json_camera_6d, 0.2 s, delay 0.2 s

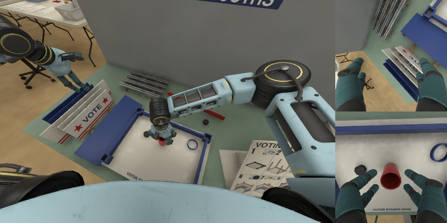R -25 122 540, 0 55 83, 91 35 -23, 57, tips 19 -37 131, 19 36 131, -19 36 131, -19 -36 131. L -367 -156 463, -5 5 100, 19 98 -4, 112, tips 19 66 131, 19 -66 131, -19 -66 131, -19 66 131. Base. Camera 610, 0 -56 -83
{"right": {"position": [-0.025, 0.122, 0.540], "rotation": [0.419, -0.757, 0.501, 0.908, 0.351, -0.230], "gripper": 0.057, "thumb": [0.019, -0.037, 0.131], "index": [0.019, 0.036, 0.131], "middle": [-0.019, 0.036, 0.131], "ring": [-0.019, -0.036, 0.131]}, "left": {"position": [-0.367, -0.156, 0.463], "rotation": [0.980, -0.189, 0.058, 0.191, 0.981, -0.036], "gripper": 0.112, "thumb": [0.019, 0.066, 0.131], "index": [0.019, -0.066, 0.131], "middle": [-0.019, -0.066, 0.131], "ring": [-0.019, 0.066, 0.131]}, "base": [0.000, 0.000, 0.000]}

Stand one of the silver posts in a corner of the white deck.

{"right": {"position": [0.051, 0.067, 0.494], "rotation": [0.668, -0.667, 0.330, 0.743, 0.587, -0.320], "gripper": 0.057, "thumb": [0.019, -0.037, 0.131], "index": [0.019, 0.037, 0.131], "middle": [-0.019, 0.037, 0.131], "ring": [-0.019, -0.037, 0.131]}, "left": {"position": [-0.367, -0.156, 0.463], "rotation": [0.980, -0.188, 0.059, 0.190, 0.981, -0.035], "gripper": 0.112, "thumb": [0.019, 0.066, 0.131], "index": [0.019, -0.066, 0.131], "middle": [-0.019, -0.066, 0.131], "ring": [-0.019, 0.066, 0.131]}, "base": [0.000, 0.000, 0.000]}
